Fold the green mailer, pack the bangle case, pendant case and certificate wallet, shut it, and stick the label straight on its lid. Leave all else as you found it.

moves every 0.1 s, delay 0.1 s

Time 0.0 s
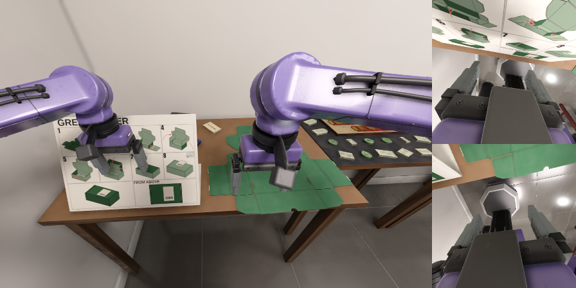C539 R526575307500600500600500506094e603527275 L441583326500600500600500506094e389536261

hold
R506496504500504501500 L507491498501501500500
R516491511500510502500 L519476496502502499500
R521486520500516503500 L534467493504504499500
R520484528500518503500 L546468491505506499500e521480502
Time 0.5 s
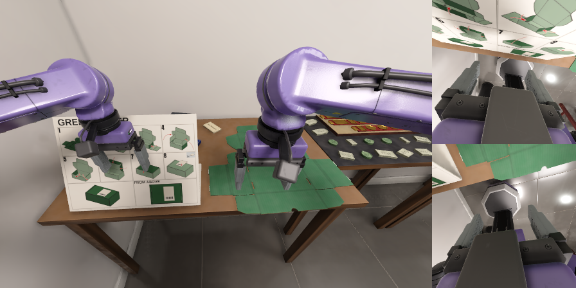C539 R529574309499600500600501499094e605527273 L444579326501600502600499504094e391534260

R513487527500515503500 L552474490506507499500e522482505
L552478491506507498500e523483506
L552479490506507497500e524482505
L554477489507507498500e526482504
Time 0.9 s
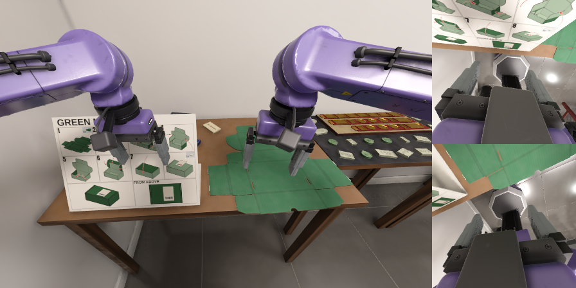C539 R533570317495600500598505483094e606528272 L464569322503600509600498495094e400526262

L555477488507507498500e528483504
R501500500 L555477489507507498500e530484504
L554479490506506498500e532485504
L554480489505506498500
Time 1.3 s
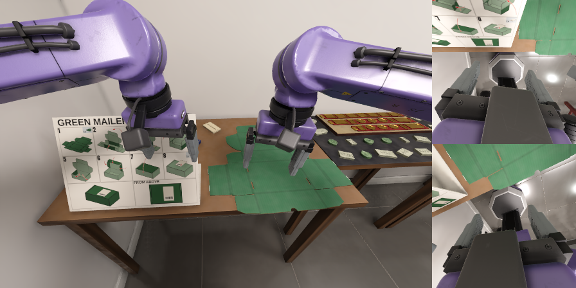C539 R533570317495600500598505483094e606528272 L481561319505599516599497488094e408521263

L543485491503504498500
L526492494
hold
hold
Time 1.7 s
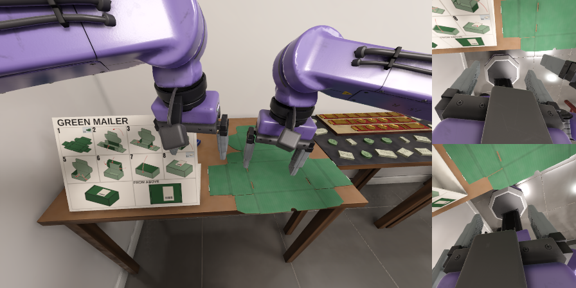C539 R533569317495600501598505483094e605528272 L494557316507598519598496483094e418517264

hold
hold
B500500502
B501500508
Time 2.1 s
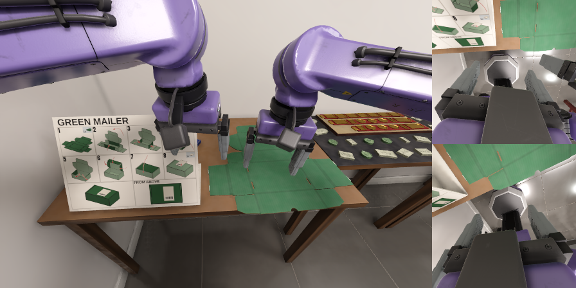C539 R533569317495600501598505483094e606528272 L494557316508598519598496483094e418517264

B503500516
B505500525
R498500501 L498500501 B506500532
B507500540
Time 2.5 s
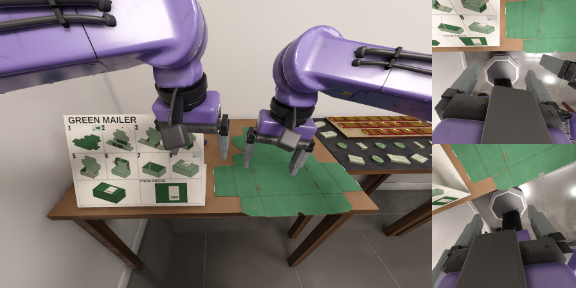C539 R533569317495600501598505483094e606528272 L494557316508598519598496483094e418517264

B509500547
B510500554
B511501560
B512501565
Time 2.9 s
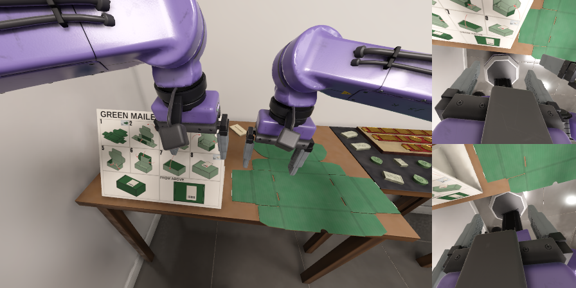C539 R533569317495600501598505483094e606528270 L494557316508598519598496483094e419517265

R499500500 L499500500 B514501570
B514501574
L499500500 B515501579
B515501582
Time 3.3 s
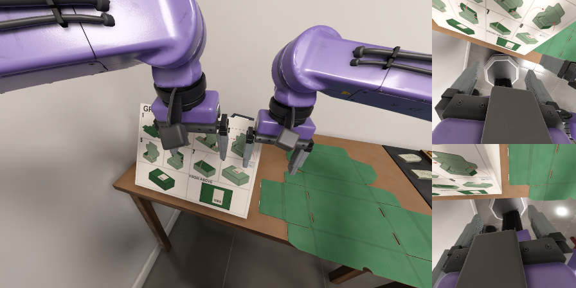C539 R533570317495600500598505483094e605527272 L494557316508598519598496483094e418517264

B516501585
B516501587
B516501588
B516501588
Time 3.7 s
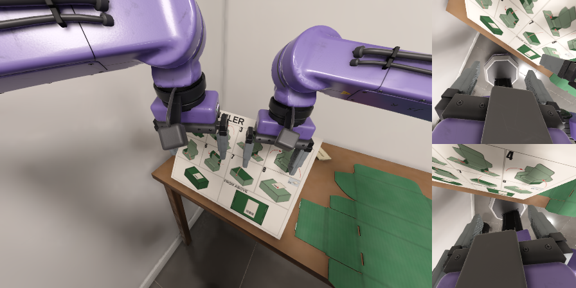C539 R533569317495600500598505483094e607527268 L494557316508598519598495483094e419517266

B517502588
B517501586
B516501584
B515501580
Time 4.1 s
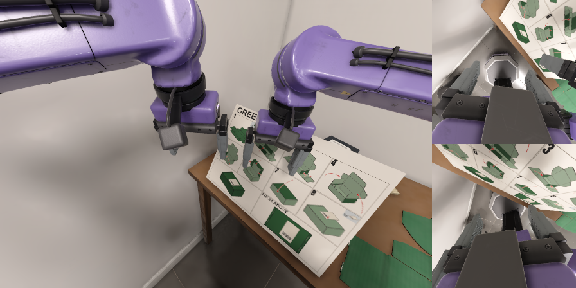C539 R533570317495600500598505483094e607527269 L494557316508598519598495483094e419517265

B514501578
B513501573
B513501569
B512501563
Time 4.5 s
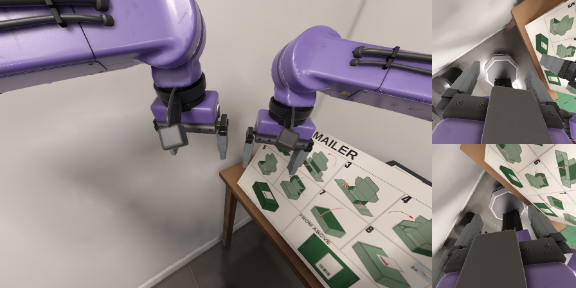C539 R533569317495600500598505483094e605527273 L494557316508598519598495483094e418517264

B511501556
B509501549
B508501542
B506501535
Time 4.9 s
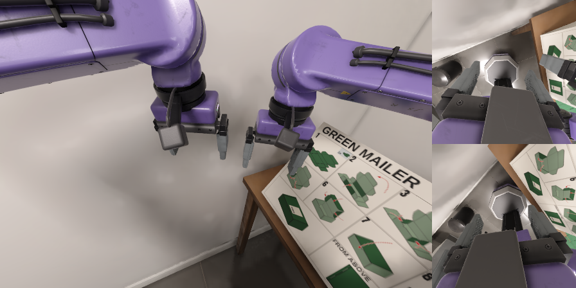C539 R533569317495600500598505483094e605527272 L494557316508598519598495483094e418517264

R501500499 L501500500 B505501528
B504501520
B503501512
L501500500 B500501504
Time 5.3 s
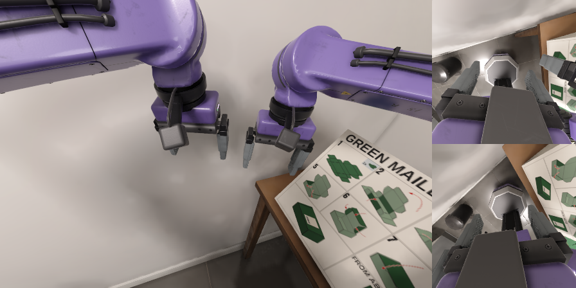C539 R533570317495600500598505483094e606528272 L494557316508598519598495483094e418517264

B494501500
R501499499 B484501500
B474501501
B464500504
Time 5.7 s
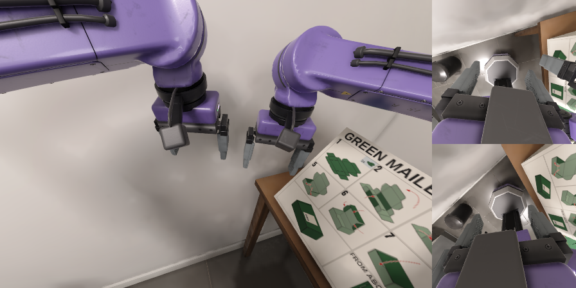C539 R533570317495600500598505483094e606527271 L494557316508598519598495483094e418517263

B456500505
B448500504
B442500502
L501499498 B436500503
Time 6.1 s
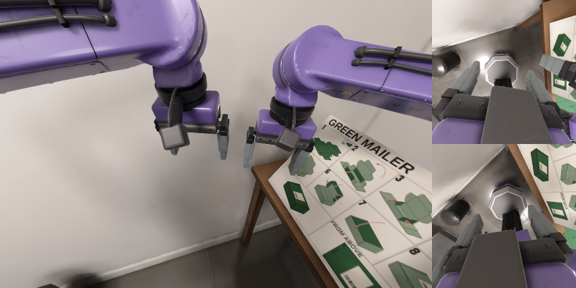C539 R533570317495600500598505483094e606528272 L494557316508598519598495483094e418517263

B432500502
B429500502
B428500502
B428499502
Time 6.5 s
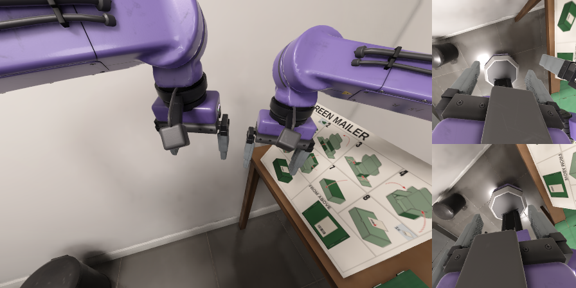C539 R533569317495600501598505483094e606528272 L494557316508598519598495483094e418517264

B429499502
B432499501
B437500499
B443500499
